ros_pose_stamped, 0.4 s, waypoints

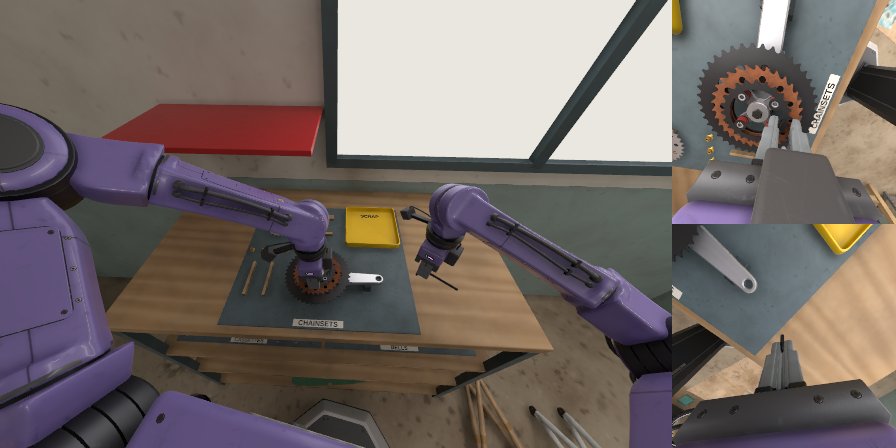R 470 -129 124, 0 0 -100, 89 -45 0, 4. L 404 135 92, 0 0 -100, -98 -21 0, 18. Base. Head 13 46. Camera 129 17 598, 68 15 -72, 22 -98 0
right_pose: {position: {x: 0.4697, y: -0.1292, z: 0.1236}, orientation: {x: 0.852, y: 0.523, z: 0.000, w: 0.001}}
right_gripper: {position: 0.0042}
left_pose: {position: {x: 0.4040, y: 0.1350, z: 0.0920}, orientation: {x: -0.779, y: 0.627, z: 0.000, w: 0.002}}
left_gripper: {position: 0.0182}
base: {forward: 0.0000, left: 0.0000, turn_left: 0.000}
head: {pan: 0.220, tilt: 0.800}

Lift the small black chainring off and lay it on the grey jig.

right_pose: {position: {x: 0.4699, y: -0.1292, z: 0.1236}, orientation: {x: 0.852, y: 0.523, z: 0.000, w: 0.001}}
right_gripper: {position: 0.0000}
left_pose: {position: {x: 0.4026, y: 0.1319, z: 0.0785}, orientation: {x: -0.764, y: 0.645, z: -0.001, w: 0.003}}
base: {forward: 0.0002, left: 0.0000, turn_left: 0.000}
head: {pan: 0.218, tilt: 0.801}
